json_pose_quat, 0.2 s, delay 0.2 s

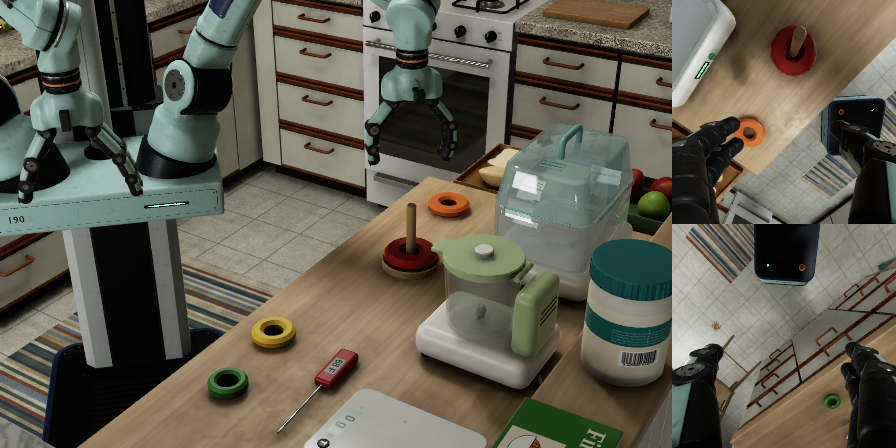R 532 19 240, 0 0 -100, 0 100 0, 152, tips 0 -92 177, 15 90 178, -15 90 178. L 398 624 178, 0 0 -100, 0 -100 0, 117, tips 0 73 177, 15 -67 178, -15 -67 178. Camera 1975 208 939, -86 14 -49, 18 98 -3
{"right": {"position": [0.532, 0.019, 0.240], "rotation": [0.000, -0.001, -1.000, 0.001], "gripper": 0.152, "thumb": [0.000, -0.092, 0.177], "index": [0.015, 0.090, 0.178], "middle": [-0.015, 0.090, 0.178]}, "left": {"position": [0.398, 0.624, 0.178], "rotation": [0.001, 1.000, -0.001, -0.001], "gripper": 0.117, "thumb": [0.000, 0.073, 0.177], "index": [0.015, -0.067, 0.178], "middle": [-0.015, -0.067, 0.178]}}

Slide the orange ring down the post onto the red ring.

{"left": {"position": [0.355, 0.683, 0.111], "rotation": [-0.002, 1.000, -0.001, 0.000], "gripper": 0.110, "thumb": [0.000, 0.071, 0.177], "index": [0.015, -0.065, 0.178], "middle": [-0.015, -0.065, 0.178]}}
